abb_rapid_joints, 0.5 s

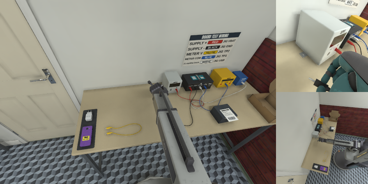R joints -5 79 122 -33 -52 85, 758 -5 66, 26 16 -95, 51 -86 -1, 0, tips 18 37 104, 19 57 103, 7 33 70, -8 28 64, -17 31 57. Torso joints 688. Base. Head 0 46. Camera 35 171 849, 69 0 -72, 0 -100 0
MoveAbsJ [-5.0,79.0,121.6,-33.3,-52.3,84.7], vmax, fine, tool0;
g_MoveTo 0.0;
Set_thumb [18.4,37.0,103.8];
Set_index [19.1,57.1,103.3];
Set_middle [7.0,32.7,70.3];
Set_ring [-7.7,28.4,64.2];
Set_little [-16.8,31.1,56.6];
Set_torso [687.9];
Set_base [0.0,0.0,0.0];
Set_head [0.0,46.1];

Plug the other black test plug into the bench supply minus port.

MoveAbsJ [2.3,79.5,118.8,-37.9,-61.8,96.4], vmax, fine, tool0;
Set_thumb [19.5,50.9,94.6];
Set_index [22.0,44.4,95.3];
Set_middle [6.9,32.8,70.2];
Set_ring [-8.0,28.6,63.4];
Set_little [-16.3,31.4,57.9];
Set_base [0.0,0.1,0.0];
Set_head [-0.1,46.1];
